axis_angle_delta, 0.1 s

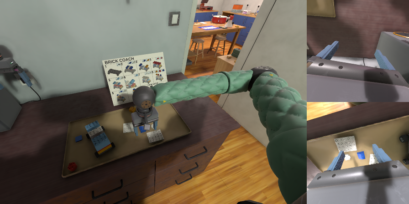R 523 -59 86, 0 0 -100, -17 99 0, 84. L 775 520 262, 0 0 -100, 0 100 0, 110. Camera 145 -14 606, 73 -16 -66, -21 -98 0

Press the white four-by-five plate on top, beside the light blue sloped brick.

right position: 0.5 -3.8 -1.5; rotation: -0.01 0.01 -1.00 3.0
left position: 0.0 0.0 0.0; rotation: -0.22 0.96 -0.20 0.1
